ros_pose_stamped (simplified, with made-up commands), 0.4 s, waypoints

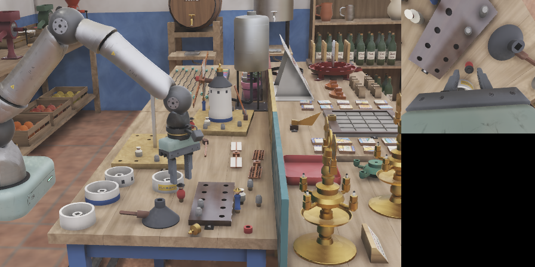R 590 -44 75, 0 0 -100, -68 -73 0, 42. Base. Camera 795 -1416 647, -10 95 -31, 99 10 -3
pose: {position: {x: 0.5904, y: -0.0444, z: 0.0752}, orientation: {x: -0.930, y: 0.368, z: 0.000, w: 0.001}}
gripper: {position: 0.0417}
base: {forward: 0.0000, left: 0.0000, turn_left: 0.000}

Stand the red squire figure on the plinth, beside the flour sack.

pose: {position: {x: 0.5879, y: -0.0466, z: 0.0273}, orientation: {x: -0.928, y: 0.372, z: 0.000, w: 0.001}}
base: {forward: -0.0001, left: 0.0000, turn_left: 0.000}
